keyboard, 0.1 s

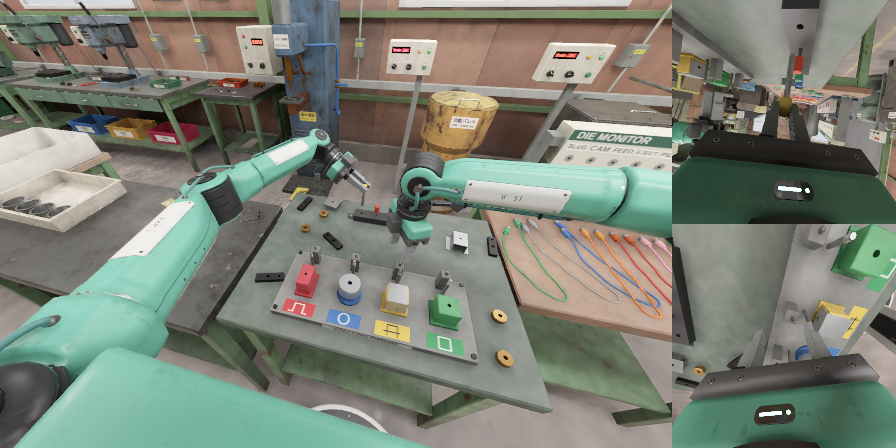R 159 431 364, -1 100 0, 20 0 -98, 56. L 94 417 614, 76 51 -41, 48 -1 88, 15. Base. Camera 559, 0 69 73, 100 0 0

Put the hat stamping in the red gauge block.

R> d8 f2 w4 e4 L> d1 r9 s8 i1 e1 x15
